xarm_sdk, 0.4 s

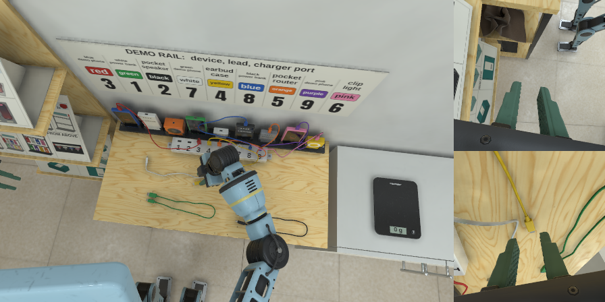R 558 -126 58, -16 40 -90, -93 -37 0, 28. L 444 480 168, -6 -41 -91, -99 12 1, 22. Base. Camera 343 -249 1123, 30 4 -95, 12 -99 0
right.set_servo_cartesian([558.5, -126.2, 58.3, 179.8, 25.8, -68.5])
right.set_gripper_position(217)
left.set_servo_cartesian([443.7, 479.6, 167.8, 179.2, -24.6, -96.3])
left.set_gripper_position(173)
base.move(0.0, 0.0, 0.0)

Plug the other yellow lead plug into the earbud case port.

right.set_servo_cartesian([557.5, -125.2, 49.6, 179.8, 25.5, -68.6])
left.set_servo_cartesian([443.5, 479.6, 168.1, 179.2, -24.6, -96.3])
